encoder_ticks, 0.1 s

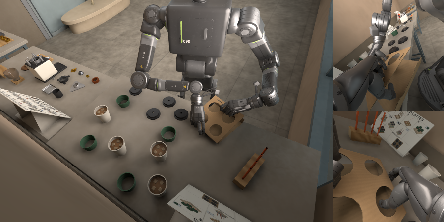R joints 44 10 -95 105 -1 -81 93, 329 105 21, 9 17 -98, 98 16 12, 71, tips 16 3 124, 23 90 125, 6 89 125, -10 40 66, -22 39 59. L joints -25 33 13 119 89 -79 -68, 230 225 58, 0 -33 -95, -28 91 -31, 28, tips 16 -17 106, 16 -77 108, 6 -43 74, -10 -41 66, -21 -39 60. Torso joints 387. Base. Camera 880 139 847, -58 -24 -78, -29 95 -9
2544,2164,971,3241,2033,1124,3106,71,16,3,124,23,90,125,6,89,125,-10,40,66,-22,39,59,1769,2426,2192,3398,3055,1148,1272,28,16,-17,106,16,-77,108,6,-43,74,-10,-41,66,-21,-39,60,387,0,0,2048

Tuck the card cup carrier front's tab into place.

2541,2175,942,3241,1989,1159,3104,55,13,8,125,25,89,126,6,89,125,-10,41,66,-21,40,59,1720,2425,2228,3420,3074,1149,1237,28,16,-17,106,16,-76,107,6,-43,74,-10,-41,66,-21,-39,60,387,0,0,2048
